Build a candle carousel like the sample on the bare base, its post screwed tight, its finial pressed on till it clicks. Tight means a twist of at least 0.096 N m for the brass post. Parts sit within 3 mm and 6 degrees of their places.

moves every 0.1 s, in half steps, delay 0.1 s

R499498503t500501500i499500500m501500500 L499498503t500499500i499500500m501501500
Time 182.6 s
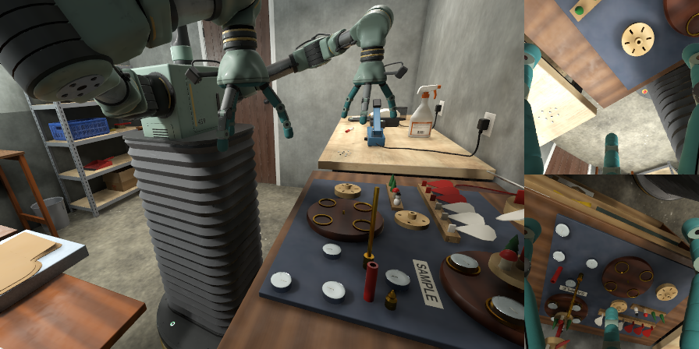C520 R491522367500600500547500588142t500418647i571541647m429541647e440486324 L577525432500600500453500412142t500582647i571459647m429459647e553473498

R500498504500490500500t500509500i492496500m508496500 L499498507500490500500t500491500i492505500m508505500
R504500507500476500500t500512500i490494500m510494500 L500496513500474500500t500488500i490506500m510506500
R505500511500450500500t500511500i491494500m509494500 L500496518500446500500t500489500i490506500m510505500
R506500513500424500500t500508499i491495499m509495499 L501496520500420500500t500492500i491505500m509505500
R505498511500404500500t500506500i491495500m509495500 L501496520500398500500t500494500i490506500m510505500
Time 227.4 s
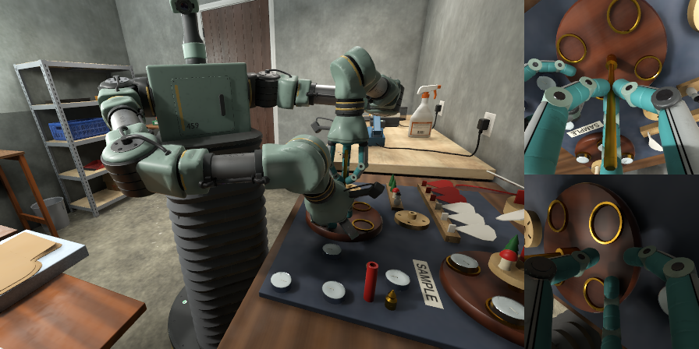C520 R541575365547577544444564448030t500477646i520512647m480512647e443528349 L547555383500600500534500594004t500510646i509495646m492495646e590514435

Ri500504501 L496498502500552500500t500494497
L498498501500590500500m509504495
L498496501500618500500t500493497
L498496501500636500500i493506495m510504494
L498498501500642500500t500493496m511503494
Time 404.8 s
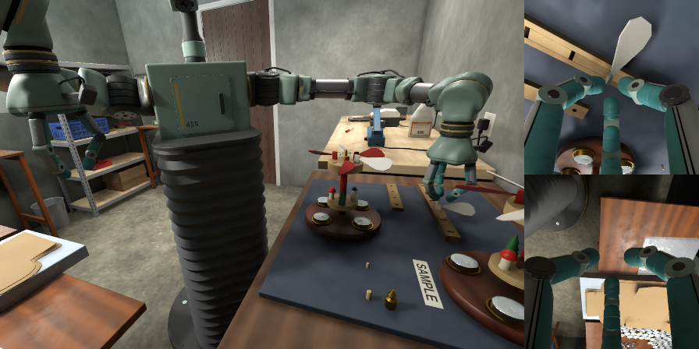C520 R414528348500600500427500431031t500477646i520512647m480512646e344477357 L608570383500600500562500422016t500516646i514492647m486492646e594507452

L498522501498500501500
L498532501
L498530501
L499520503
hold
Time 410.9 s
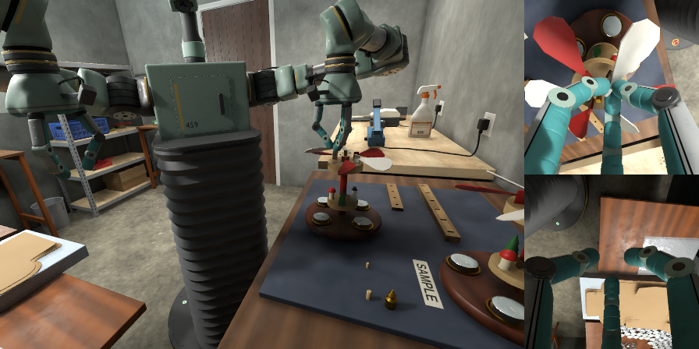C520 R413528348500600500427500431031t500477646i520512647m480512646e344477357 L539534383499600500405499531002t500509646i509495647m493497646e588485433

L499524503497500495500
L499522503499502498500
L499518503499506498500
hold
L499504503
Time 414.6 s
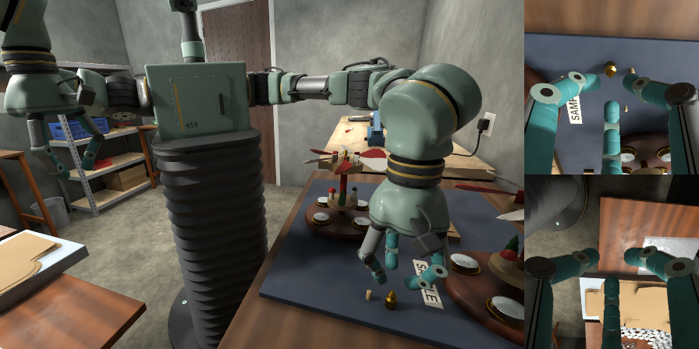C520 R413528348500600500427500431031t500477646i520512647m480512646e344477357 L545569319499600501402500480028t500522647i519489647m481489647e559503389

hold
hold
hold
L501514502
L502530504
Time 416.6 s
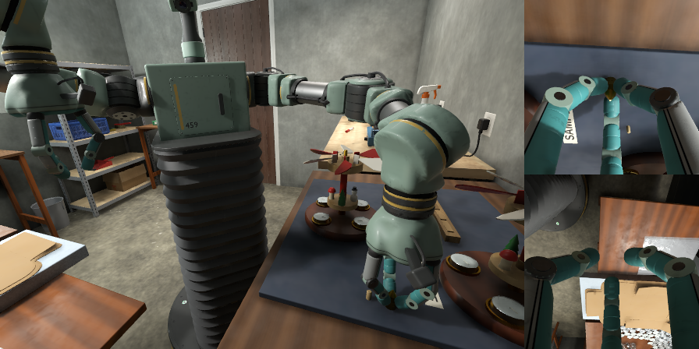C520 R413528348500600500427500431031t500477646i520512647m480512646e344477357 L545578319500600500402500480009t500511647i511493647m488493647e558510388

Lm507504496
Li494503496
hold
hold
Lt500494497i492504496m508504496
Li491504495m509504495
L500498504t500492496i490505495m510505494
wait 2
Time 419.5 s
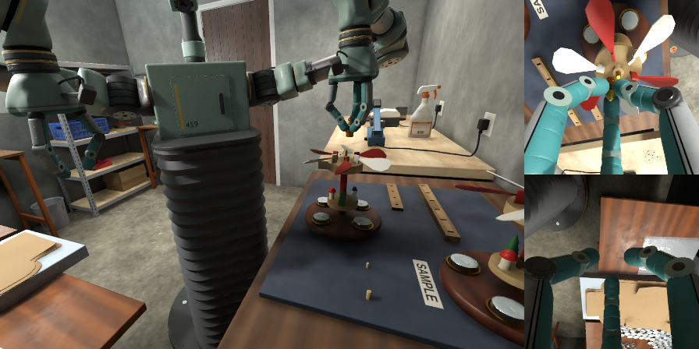C520 R413528348500600500427500431031t500477646i520512647m480512646e344477357 L546523381501600499401501514007t500510646i510494646m490494646e587479435

hold
hold
hold
hold
L499508503498500501500
L499518503496500502500
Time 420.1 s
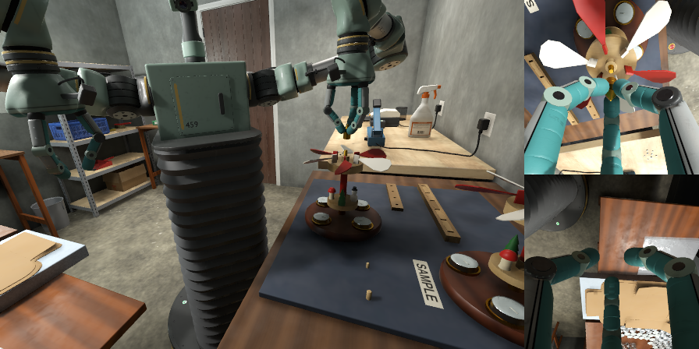C520 R413528348500600500427500431031t500477646i520512647m480512646e344477357 L546524384500600500401500515007t500510646i510494646m489494646e589481438

L499526503
L498528501496500502500
L498526501496500502500
L498524501
L499520503
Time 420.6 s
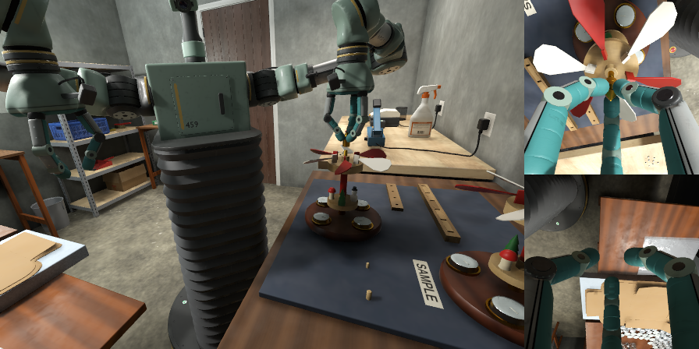C520 R413528348500600500427500431031t500477646i520512647m480512646e344477357 L546530384499600498401499515007t500510646i510494646m489494646e590484439

L499518503
hold
L499504503
hold
hold
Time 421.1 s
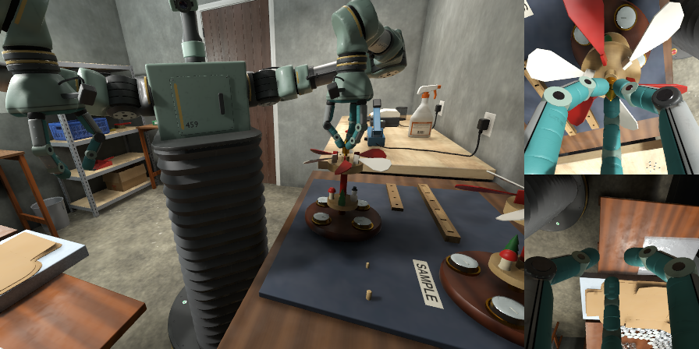C520 R413528348500600500427500431031t500477646i520512647m480512646e344477357 L546533384499600498401499515007t500510646i510494646m489494646e590486439

hold
hold
L498500501
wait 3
L499504503t500487493i483508489m516509490
L499508503t500481488i476513482m524514482
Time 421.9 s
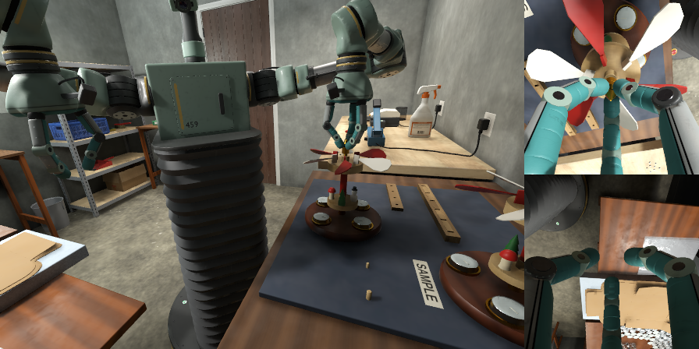C520 R413528348500600500427500431031t500477646i520512647m480512646e344477357 L546533384499600498401499515007t500510646i510494646m490494646e590486439

L499514503i475513482
L499520503
L499526503500500500500
L499530503t500486492i481511487m519511487
L499532503t500490495i486509491m514508492
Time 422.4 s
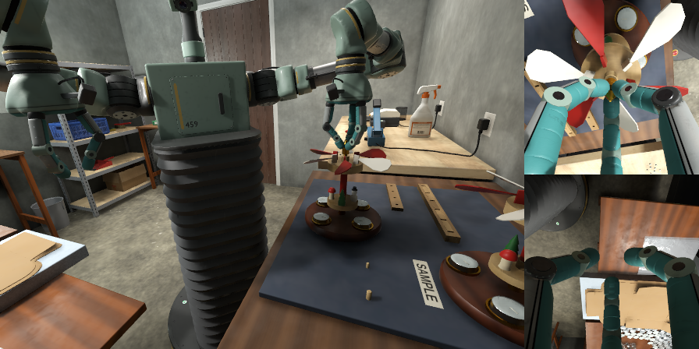C520 R413528348500600500427500431031t500477646i520512647m480512646e344477357 L546534384499600497401500514005t500509645i509494645m490494645e590487439

L501534502t500494497i491506495m509506496
L501534502t500497499i495504498m505503499
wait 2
L501524502
L501514502
L501506502
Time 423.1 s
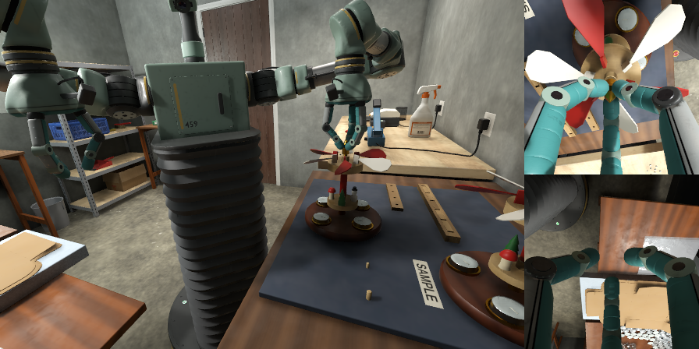C520 R413528348500600500427500431031t500477646i520512647m480512646e345477357 L545534384499600496401500514006t500509645i510494645m490493644e590487439

L501498502
L499496503
L499494503
Li494503497
Lt500495497i493504496m507504496
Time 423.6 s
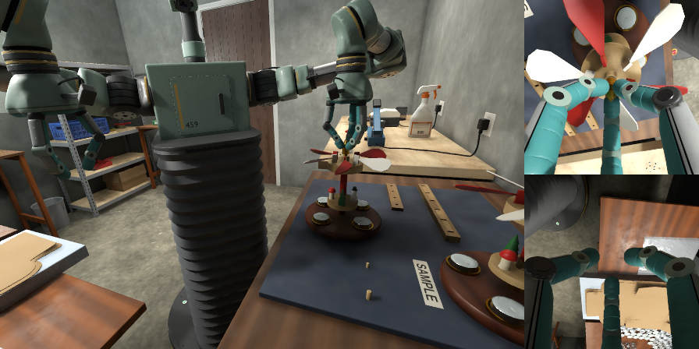C520 R413528348500600500427500431031t500477646i520512647m480512646e344477357 L546533384499600498401499514007t500510646i510494646m489494646e590486439

Lt500494497i492505496m508505496
Lt500493496i491505495m510505495
Lt500492496i490506494m510506494
Lt500491496i489506494m512506494
Lt500496498i494503497m506503497
Lt500501500i500500501m500500501
Lt500502500i501499500m499499500
Lt500503500i502499500m497499500
Lt500503499i503498499m497498499
Lt500503500
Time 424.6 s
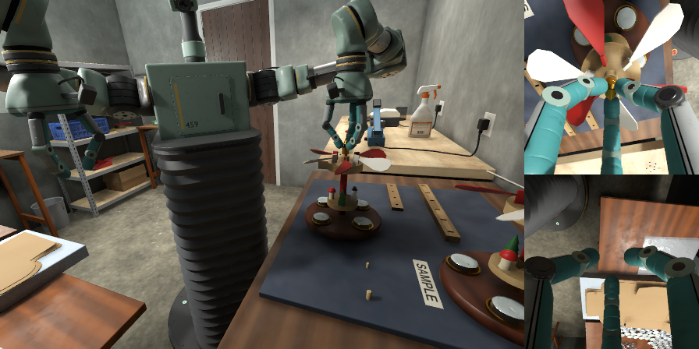C520 R413528348500600500427500431031t500477646i520512647m480512646e344477357 L546533384499600497401499515011t500513646i512493647m487493646e590486439

Lt500503500
Lm499499501
L499490503t500502501i501499501
L499474503
L489452505500504500500t500496500i497502500m504502500
L471434510500514500500t500495500i496503500
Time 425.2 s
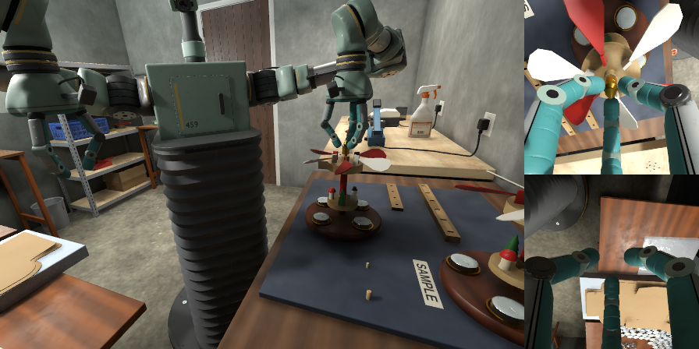C520 R413528348500600500427500431031t500477646i520512647m480512646e344477357 L546532384499600497401499515018t500517647i514491647m485491646e590486439

L444450518501538497500t500495500i496503500m504503500
L417496531501570497500t500495500i496503500m504503500
L407548537503590496500t500495500i496503500m504502500
L414588533504596498500t500495500i495503500m504502500
L434594524504578498500t500495500i495502500m505502500
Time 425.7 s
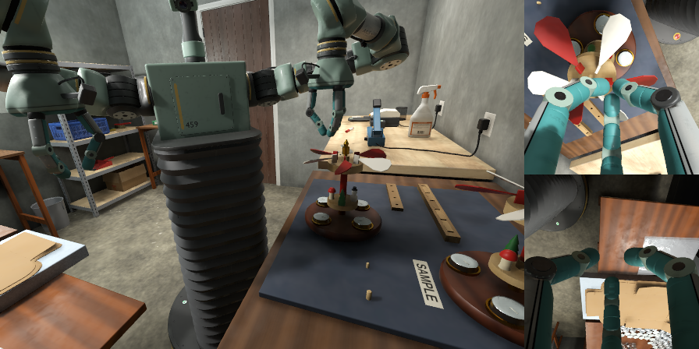C520 R413528348500600500427500431031t500477646i520512647m480512646e344477357 L534527388500600498411500545004t500509647i509495647m491495647e587481433

L456584515503550501500i495502500m504503500
L475558508t500497498i496502497m503502498
Lt500494497i493504496m506504496
Li493504496
L499500503
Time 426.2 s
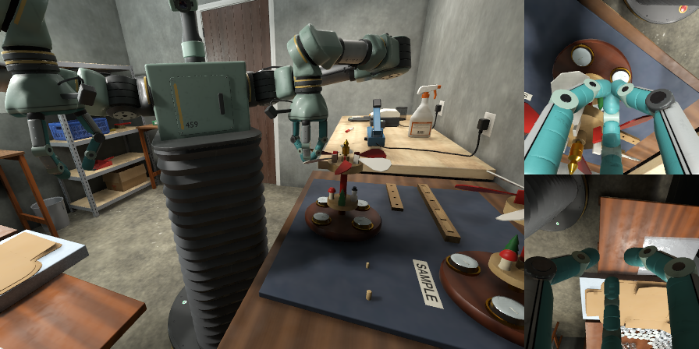C520 R413528348500600500427500431031t500477646i520512647m480512646e344477357 L525543390500600500432500573000t500507647i507496647m493496647e586488425

hold
Lm506504497
hold
L499498498499496498500
L500498496499492498500t500495498
L498498492500488500500
L498498492500488500500
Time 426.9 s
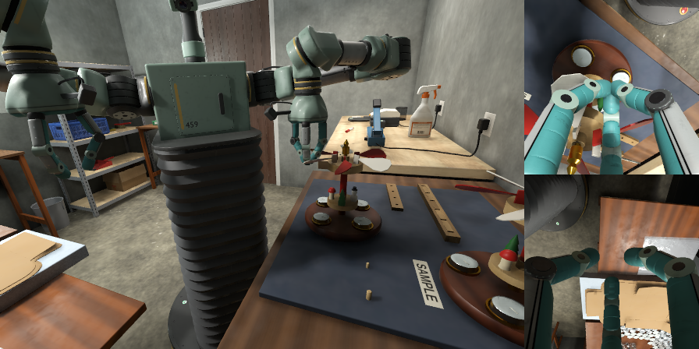C520 R413528348500600500427500431031t500477646i520512647m480512646e344477357 L525543390500600500430500572000t500506647i506496647m493496647e586488424

L498498492500488500500i494504497
L499498494500490500500
Lt500496497
Lm505503497
Li494503496
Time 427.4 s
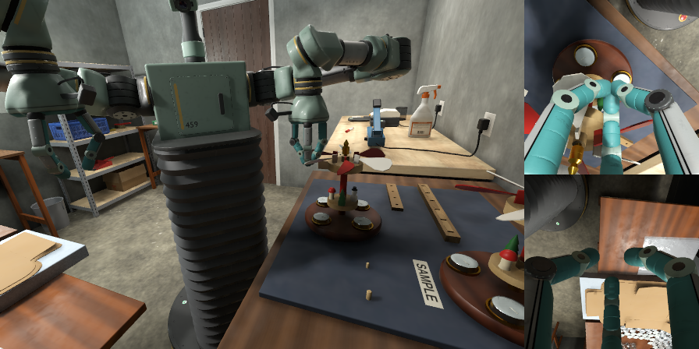C520 R413528348500600500427500431031t500477646i520512647m480512646e344477357 L525543388500600500425500566000t500507647i506496648m493496647e585488423

hold
hold
L501496506499506498500
L501492511499512498500
L501478511500512500500
L501458511t500496498i495503497
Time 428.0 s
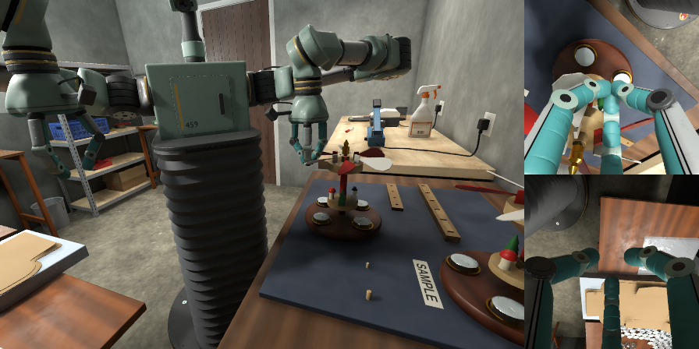C520 R413528348500600500427500431031t500477646i520512647m480512646e344477357 L525543388500600500427500568000t500507647i506496647m493496647e585488423

L500428518t500503500i501499499m500500499
L498402532t500514500i511493500m490494500
L497382553t500521500i518489500m483490500
L498378568t500519500m484491500
L497398566t500511500i511494500m489494500
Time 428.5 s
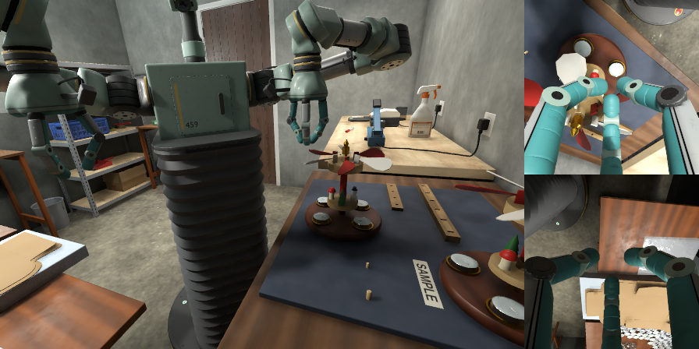C520 R413528348500600500427500431031t500477646i520512647m480512646e344477357 L525528393500600500429500571018t500519647i514491647m486492647e585479427

L498428555500500500500t500503500
L499462534
hold
L501494506i500501500
hold
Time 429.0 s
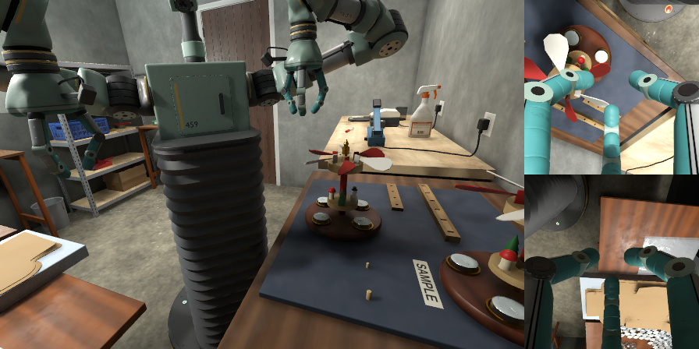C520 R413528348500600500427500431031t500477646i520512647m480512646e344477357 L525514403500600500429500571041t500529647i525485647m476486647e585472434

hold
hold
L499476503t500494500i495503500m504503500
L499452503
L501412502500502500500t500494500m504503500
L504382505t500494500i495503500m505502500
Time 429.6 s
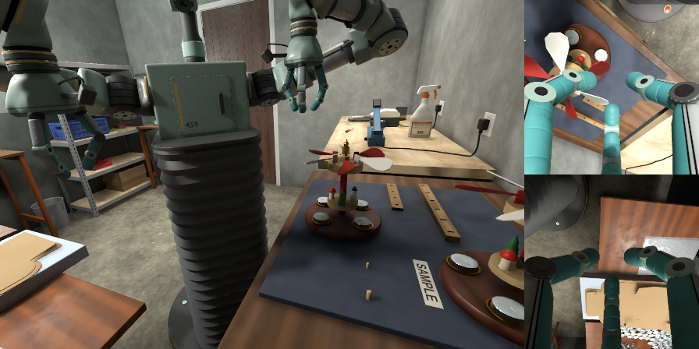C520 R413528348500600500427500431031t500477646i520512647m480512646e344477357 L525511403500600500429500571034t500524647i522487647m478487647e585470434

L516364506500504500500t500494500i495503500m505502500
L529372508500506500500t500494500i495503500m505502500
L543450510500508500500t500494500i495503500m505503500
L552540510500508500500t500494500i495503500m504503500
L553614508499508498500t500494500i495503500m505503500
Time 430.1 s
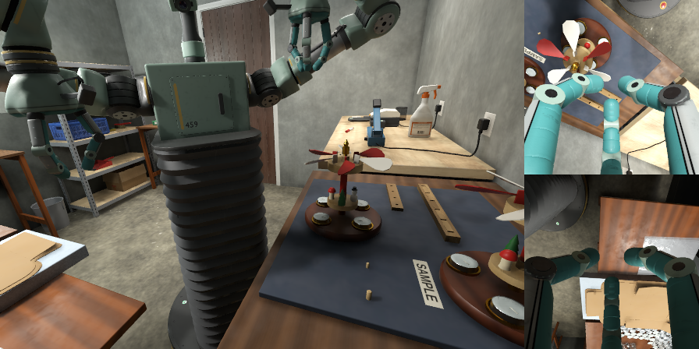C520 R413528348500600500427500431031t500477646i520512647m480512646e344477357 L528489403500600500431500573018t500516647i515491647m484491647e581458441

L549646505499508498500t500494500i495503500m505503500
L541652507500508500500t500494500i495503500m505503500
L535652507500508500500t500494500i495503500m505503500
L529646510i495503500m505503500
L527636509500504500500i495503499m505503499
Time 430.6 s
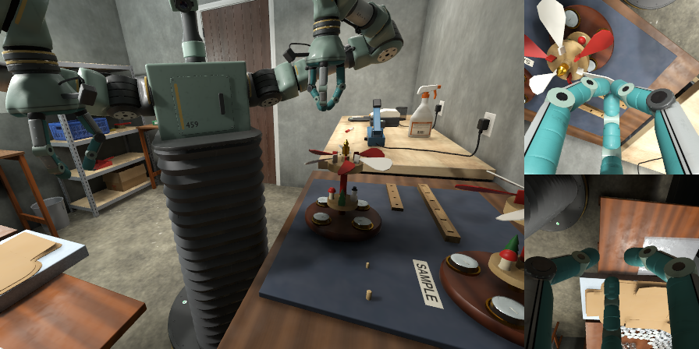C520 R414528348500600500427500431031t500477646i520512647m480512646e344477357 L539516404500600500436500577002t500507647i509495647m491495647e590476448

L520608508t500495498i495503497m505503498
L512578507t500494497i493504496m506503496
L506544504i494504496m505503497
Lm505504496
Li494504496m505504497
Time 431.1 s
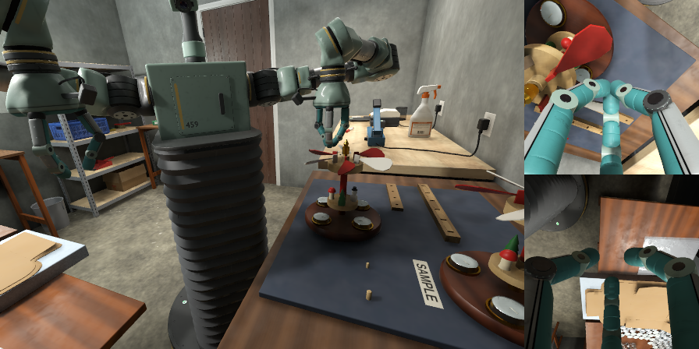C520 R414528348500600500427500431031t500477646i520512647m480512646e344477357 L543538405500600501437499578000t500506648i507495648m493495647e593488453

L499498503
hold
hold
L502496504497506499500t500496497i494504497
L505496502497510499500m505503497
L508496503500512500500
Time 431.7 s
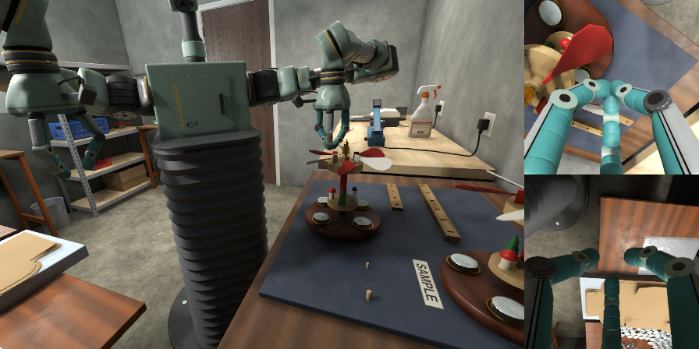C520 R413528348500600500427500431031t500477646i520512647m480512646e344477357 L543539405500600500438500578000t500506647i507495647m493495647e593489453

L510498502500514500500
L508498503500512500500i495503497
L508498503500510500500
L504498503500506500500
L502498504500504500500t500496498
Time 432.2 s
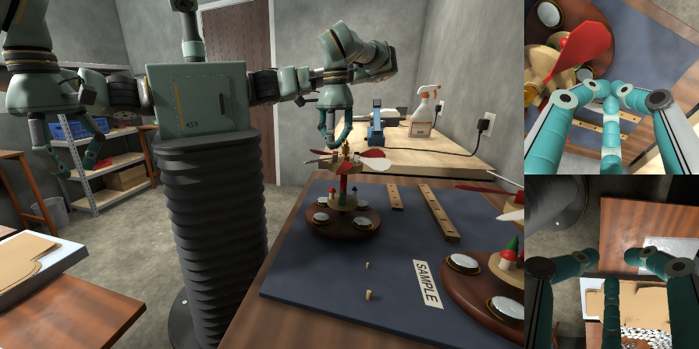C520 R413528348500600500427500431031t500477646i520512647m480512646e344477357 L545539405500600500445500583000t500506647i507495647m493495647e593489455

hold
hold
hold
L496498502500496500500
L494500501500492500500
L489504501500488500500
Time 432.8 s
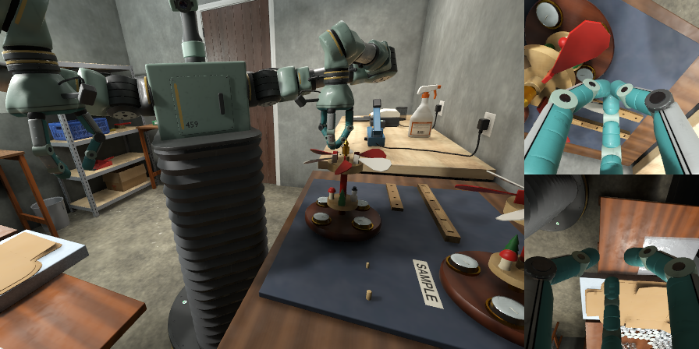C520 R413528348500600500427500431031t500477646i520512647m480512646e344477357 L545539406500600500446500584000t500506647i507495647m493495647e593489456

L487510500500484500500i495502497
L482514500500480500500
L482516500500478500500t500497498
L482514500500480500500
L486512498500482500500
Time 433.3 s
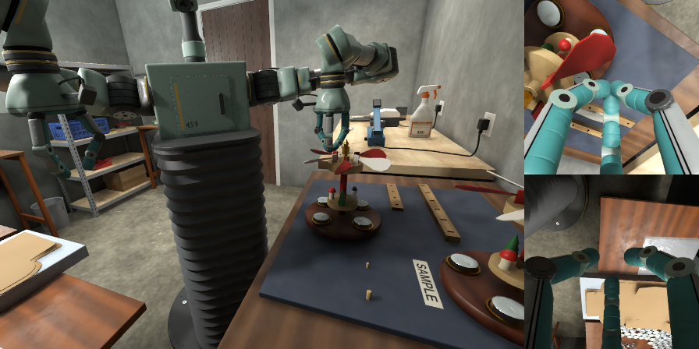C520 R413528348500600500427500431031t500477646i520512647m480512646e344477357 L542541405500600500436500577000t500506647i507495647m493495647e593490453

L488506499500486500500
L491502500498490501500m504502498
L494500501498494501500
L496498500500494500500
L496498502
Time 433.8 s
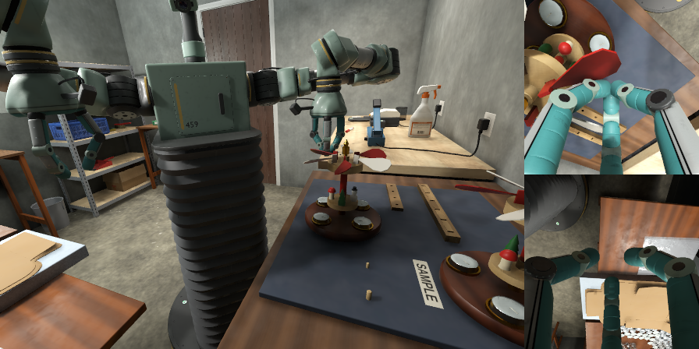C520 R413528348500600500427500431031t500477646i520512647m480512646e344477357 L540543405500600500429500571000t500506647i507495647m493495647e593491451

L496498502500496500500
L496498502
L496498502500496500500
hold
L496498502500496500500
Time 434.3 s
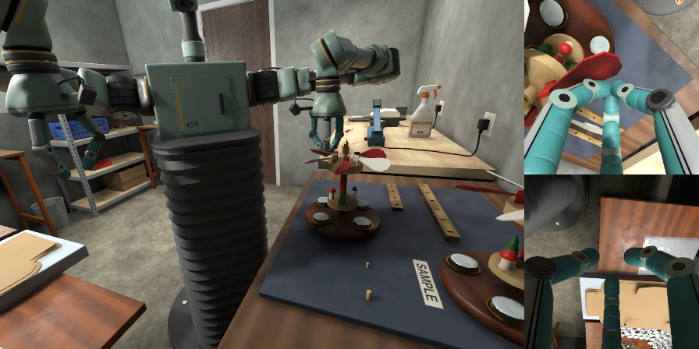C520 R413528348500600500427500431031t500477646i520512647m480512646e344477357 L540543405500600500427500569000t500506647i507495647m493495647e593491450

hold
L496498500
L496498500500498500500
L496498502500496500500
L498498501
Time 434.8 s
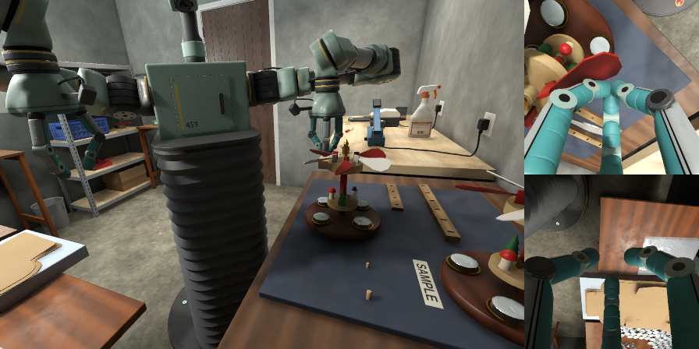C520 R413528348500600500427500431031t500477646i520512647m480512646e344477357 L539543404500600500426500567000t500506647i507495647m493495647e593491449

hold
hold
L504494505499508498500
L510488506499516498500
L510474506499516498500e500482513
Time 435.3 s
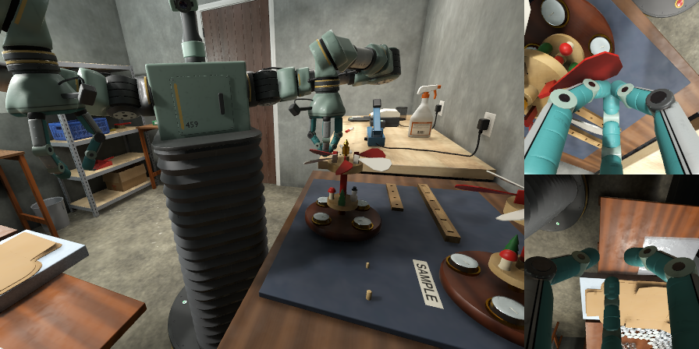C520 R413528348500600500427500431031t500477646i520512647m480512646e344477357 L539543404500600500425500567000t500506647i507495647m493495647e593491449

L504456505t500497498i496502498
L485428501t500503499i501499499m499499499
L462402496t500515500i512493500m489493500
L437384490t500522500i518489500m483490500
L421380489t500519501m484491501
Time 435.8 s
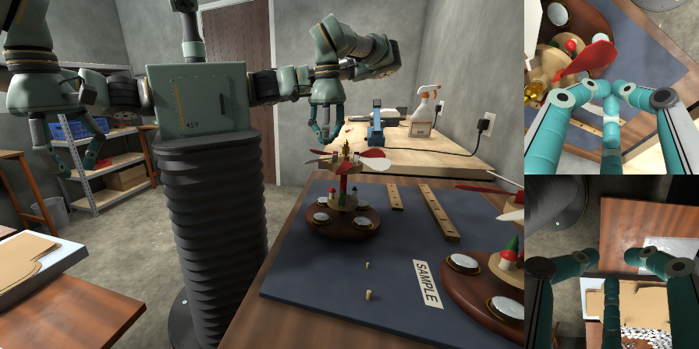C520 R414528348500600500427500431031t500477646i520512647m480512646e344478357 L539533405500600499430501572005t500511646i509494646m491494646e592485449

L423400493501500502500
L438430497t500503500i504498500
L462462501
hold
Li500501500
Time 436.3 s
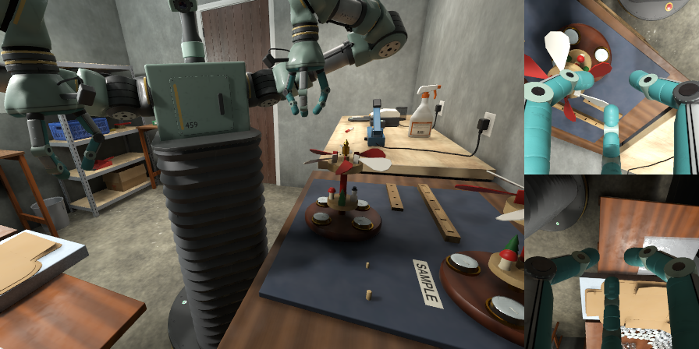C520 R413528348500600500427500431031t500477646i520512647m480512646e344477357 L525514403500600500430500572042t500529647i524485647m475485647e585472435

Lt500499500m500501499
hold
hold
hold
hold
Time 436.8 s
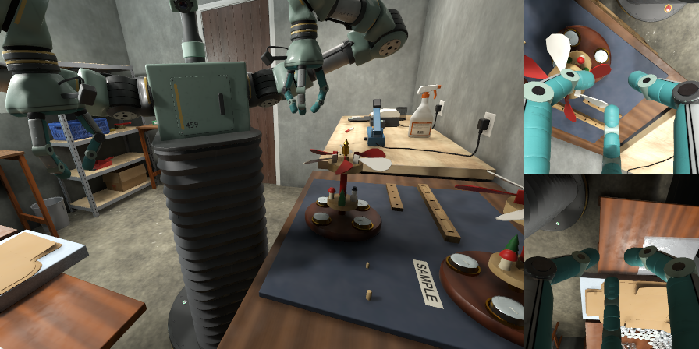C520 R413528348500600500427500431031t500477646i520512647m480512646e344477357 L525514403500600500430500572040t500528647i525486647m476486646e585471435

L499498503
hold
hold
hold
hold
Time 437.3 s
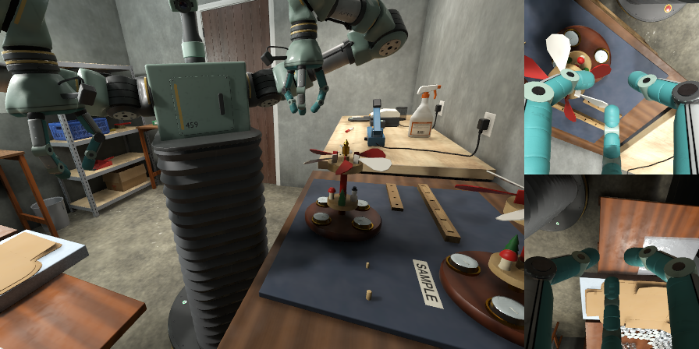C520 R413528348500600500427500431031t500477646i520512647m480512646e344477357 L525514403500600500430500572040t500528647i525486647m476486646e585471435

done
